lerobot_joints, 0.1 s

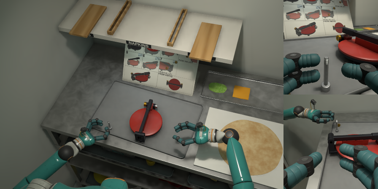R joints 55 60 -34 83 142 -71 13, 500 -145 152, -6 96 -26, 100 6 0, 24, tips 0 -21 146, 12 20 146, -12 20 147. L joints 3 45 -8 127 24 -19 108, 483 222 78, 89 -45 -7, -45 -89 -1, 26, tips 0 22 130, 12 -21 130, -12 -21 130. Torso joints 473. Base. Camera -219 -333 1374, 56 27 -78, 34 -94 -7
{"right_j1.pos": 54.7, "right_j2.pos": 59.7, "right_j3.pos": -34.2, "right_j4.pos": 82.6, "right_j5.pos": 142.1, "right_j6.pos": -71.0, "right_j7.pos": 12.7, "right_grip.pos": 19, "right_thumb_x.pos": 0.0, "right_thumb_y.pos": -20.9, "right_thumb_z.pos": 145.5, "right_index_x.pos": 11.5, "right_index_y.pos": 20.2, "right_index_z.pos": 146.2, "right_middle_x.pos": -11.5, "right_middle_y.pos": 20.3, "right_middle_z.pos": 146.7, "left_j1.pos": 2.8, "left_j2.pos": 45.1, "left_j3.pos": -8.5, "left_j4.pos": 127.4, "left_j5.pos": 24.3, "left_j6.pos": -18.7, "left_j7.pos": 108.2, "left_grip.pos": 21, "left_thumb_x.pos": 0.0, "left_thumb_y.pos": 22.2, "left_thumb_z.pos": 129.7, "left_index_x.pos": 11.5, "left_index_y.pos": -21.0, "left_index_z.pos": 130.3, "left_middle_x.pos": -11.5, "left_middle_y.pos": -21.0, "left_middle_z.pos": 130.3, "t1.pos": 473.1, "forward.pos": 0.0, "left.pos": 0.0, "turn_left.pos": 0.0}

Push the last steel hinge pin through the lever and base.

{"right_j1.pos": 54.7, "right_j2.pos": 59.7, "right_j3.pos": -34.2, "right_j4.pos": 82.6, "right_j5.pos": 142.1, "right_j6.pos": -71.0, "right_j7.pos": 12.7, "right_grip.pos": 19, "right_thumb_x.pos": 0.0, "right_thumb_y.pos": -20.3, "right_thumb_z.pos": 145.0, "right_index_x.pos": 11.5, "right_index_y.pos": 20.4, "right_index_z.pos": 146.2, "right_middle_x.pos": -11.5, "right_middle_y.pos": 20.4, "right_middle_z.pos": 146.1, "left_j1.pos": 1.3, "left_j2.pos": 43.4, "left_j3.pos": -8.8, "left_j4.pos": 126.0, "left_j5.pos": 23.6, "left_j6.pos": -17.2, "left_j7.pos": 107.6, "left_grip.pos": 21, "left_thumb_x.pos": 0.0, "left_thumb_y.pos": 22.2, "left_thumb_z.pos": 129.8, "left_index_x.pos": 11.5, "left_index_y.pos": -21.6, "left_index_z.pos": 130.4, "left_middle_x.pos": -11.5, "left_middle_y.pos": -21.6, "left_middle_z.pos": 130.3, "t1.pos": 473.1, "forward.pos": 0.0, "left.pos": 0.0, "turn_left.pos": 0.0}
